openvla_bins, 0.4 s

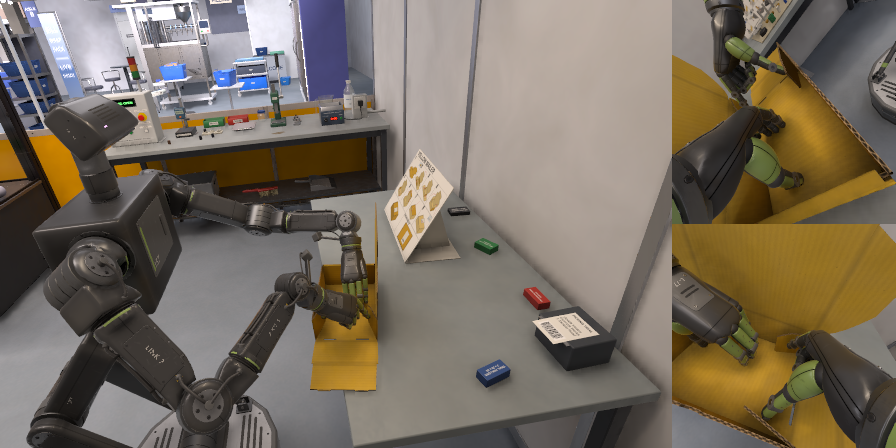R 25 247 1023, 10 60 79, 99 -2 -11, 71, tips 15 -10 123, 15 107 123, 6 44 74, -10 40 66, -21 39 59. L 50 216 1146, 18 87 46, 8 -48 88, 78, tips 15 -1 125, 22 -95 125, 4 -94 125, -12 -95 122, -27 -92 108. Base. Camera 1530, -8 -88 -47

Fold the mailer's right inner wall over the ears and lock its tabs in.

117 128 76 128 127 127 198 128 125 126 128 126 128 128 128 128 128 128 128 128 128 128 128 128 128 128 128 128 209 128 128 128 128 128 128 128 128 128 128 128 128 128 128 128 128 128 128
